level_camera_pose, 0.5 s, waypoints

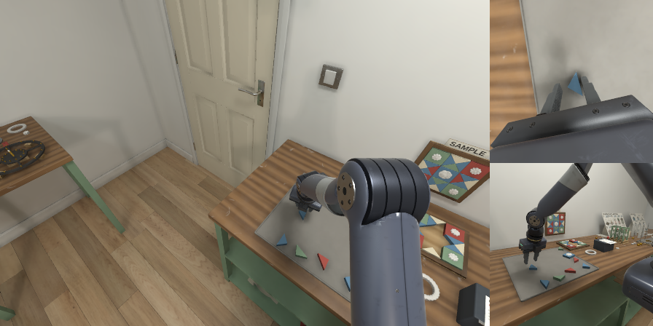R 233 715 493, 16 94 30, 88 0 -48, 40. Base. Camera 771, 0 70 72, 100 0 0
R558679373516594530588500452040 B500500500

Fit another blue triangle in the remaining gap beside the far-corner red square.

R558685373516594530588500452040
